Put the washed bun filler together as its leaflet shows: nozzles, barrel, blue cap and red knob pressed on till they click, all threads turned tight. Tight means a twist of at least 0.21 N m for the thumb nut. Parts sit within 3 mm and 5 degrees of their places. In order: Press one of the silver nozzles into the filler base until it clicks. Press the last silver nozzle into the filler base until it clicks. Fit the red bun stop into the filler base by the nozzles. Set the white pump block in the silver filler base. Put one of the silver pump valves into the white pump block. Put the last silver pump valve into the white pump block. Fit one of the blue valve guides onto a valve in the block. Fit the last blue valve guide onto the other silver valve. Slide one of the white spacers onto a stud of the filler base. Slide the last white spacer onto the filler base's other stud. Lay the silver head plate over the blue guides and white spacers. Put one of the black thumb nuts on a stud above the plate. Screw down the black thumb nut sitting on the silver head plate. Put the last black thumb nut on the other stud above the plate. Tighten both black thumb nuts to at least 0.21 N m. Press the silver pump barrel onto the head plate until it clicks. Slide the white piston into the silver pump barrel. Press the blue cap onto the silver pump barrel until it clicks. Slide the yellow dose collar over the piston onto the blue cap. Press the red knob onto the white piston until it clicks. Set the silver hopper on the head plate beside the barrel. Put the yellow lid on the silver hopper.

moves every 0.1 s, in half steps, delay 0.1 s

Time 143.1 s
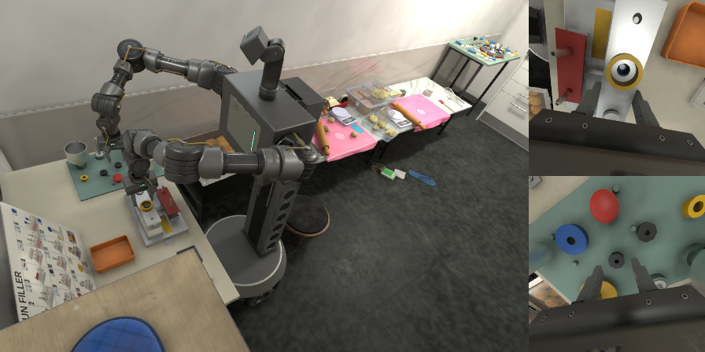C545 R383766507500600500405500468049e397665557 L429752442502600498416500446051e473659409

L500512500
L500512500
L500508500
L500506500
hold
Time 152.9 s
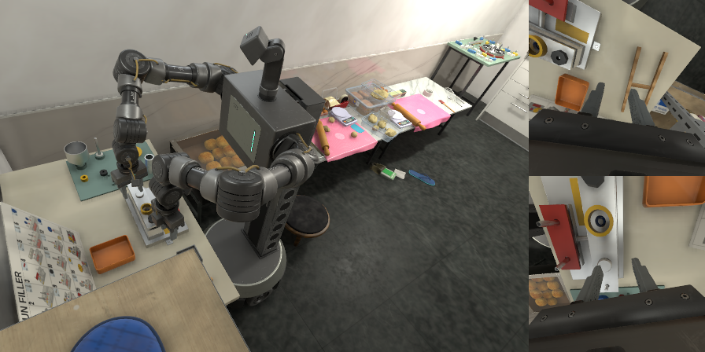C545 R414743451500600500436500423050e411647506 L461729399500600500576500436041e509638368

R422508581500464500500 L475510529500460500500
R421508582500464500500e475490568 L476510530500460500500
R422508581500464500500e477500567 L478510529500462500500
R422508581501462502500e474514571 L478510529500462500500
R422510581501462502500e474528574 L478510529500460500500
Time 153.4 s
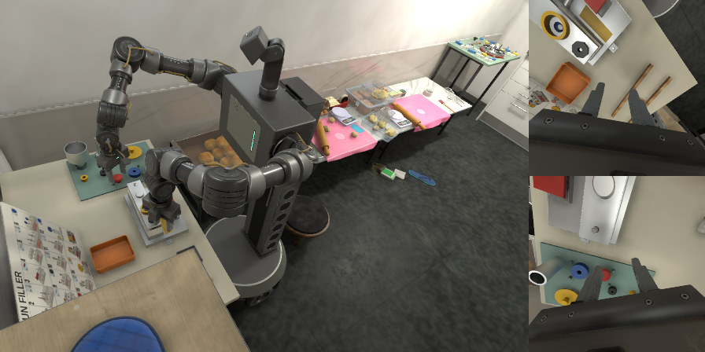C545 R393746471500600500464500407050e403647525 L455732406501600500594500466041e501641372

R423510578500464500500e479524571 L476510530500460500500
R426512576500466500500e483528561 L476510530500462500500
R436520568501470502500e487526549 L478510529500462500500
R448530554501474502500e489536537 L477508528499460503500e475506524
R462544539500480500500e491544524 L477510528499460503503e476502526
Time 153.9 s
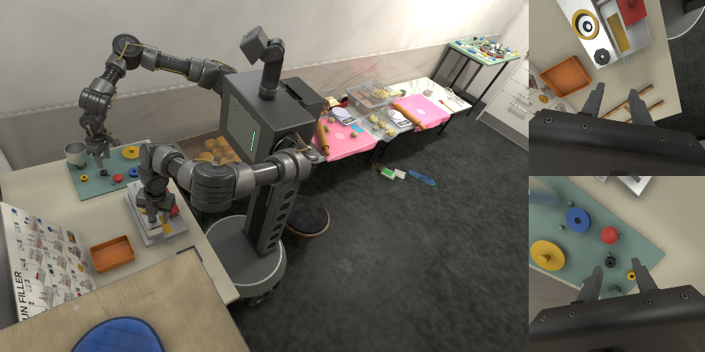C545 R377749488500600500490500401050e399654540 L450734413501600500600499497041e494644378

R475554524500488500500 L477510528500460500500e476506526
R488558514 L478512529502464499500e475514524
R496554505501498502500 L480516526500466500500
R500542500 L484518521500472500500
R502526499 L489518516500478500500
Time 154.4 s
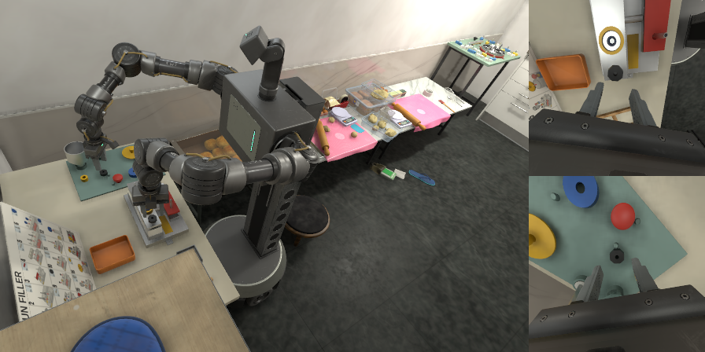C545 R372764493500600500498500400050e398664540 L443738420500600500595500532044e488647384

R502514499 L493516511500486500500
L497514506500492500500
L498508501
L500504500
hold
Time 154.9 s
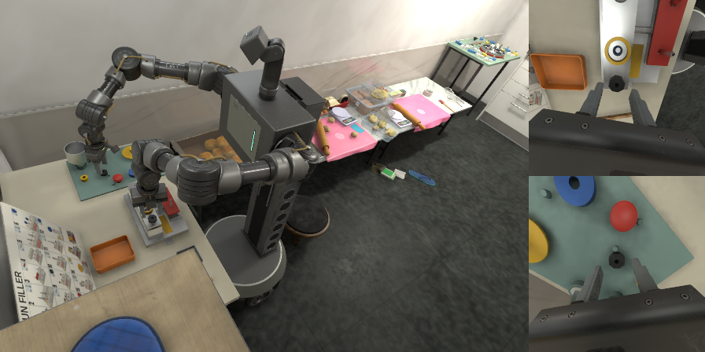C545 R372766493500600500498500400050e397665540 L442741422501600500592499539044e486650386

hold
L500500500
R500502500 L500502500
R500506500500502500500 L500508500
R500514500500504500500 L500514500
R500522500500506500500 L501524502
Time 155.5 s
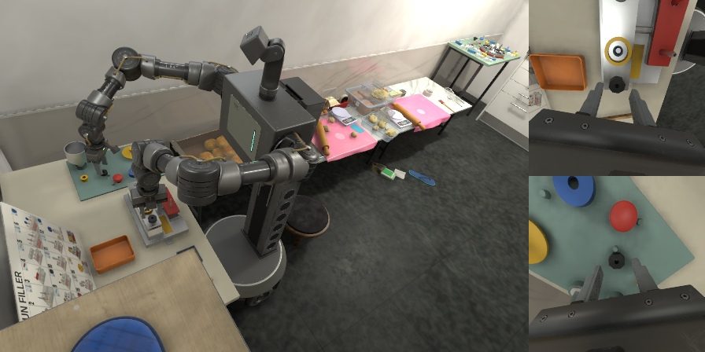C545 R372767493500600500496500400050e397666540 L442743422501600500592499538044e486651386

R500530500500506500500 L501528502
R500530500500506500500 L500530500
R500526500 L500526500
R500518500 L500520500
R501510502 L502510499
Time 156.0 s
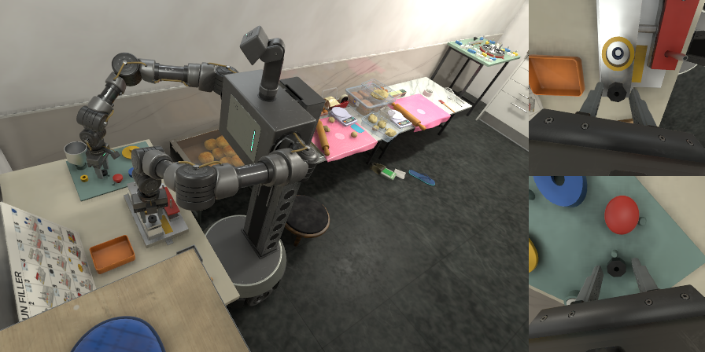C545 R372774493500600500493500400050e397671538 L442749422501600500592499538044e484656386

R501504502 L502504499
hold
hold
R502500499500502500460 L500500500500500500460
R502500499500502500460 L500500500500500500460
R500500500500500500460 L500500500500500500460
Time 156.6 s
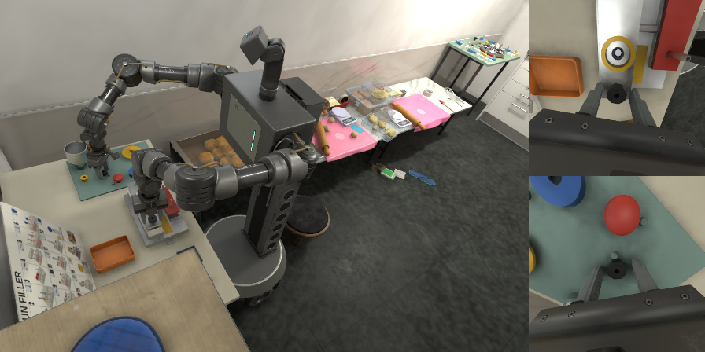C545 R372774493500600500492500400034e397671538 L442750422501600500592499538029e484656386

R500500500500498500460 L500500500500500500468
hold
hold
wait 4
R500492500
R500482500
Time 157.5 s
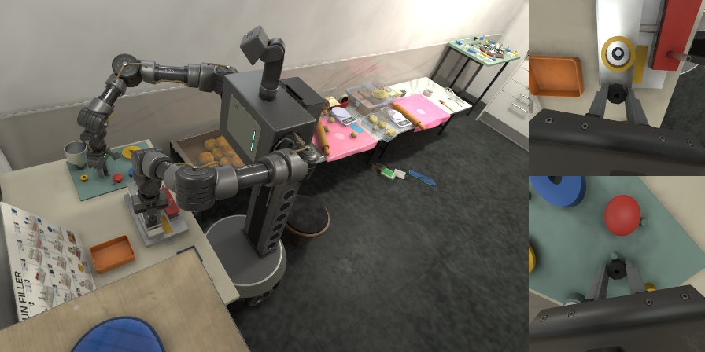C545 R372773493500600500493500400030e397671538 L442750422501600500592499538028e484656386

R503470498500498500500
R507462496500492500500
R511458491500486500500
R518456487500478500500
R523464484500470500500
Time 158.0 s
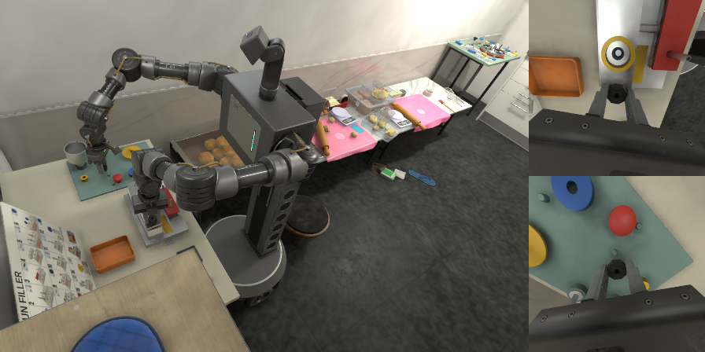C545 R375763491499600500505500400030e398664540 L442750422501600500592499538028e484656386

R528472481500466500500
R532480479499462498500
R532482476499460498500
R532482476500460500500e506472483
R533482478500460500500
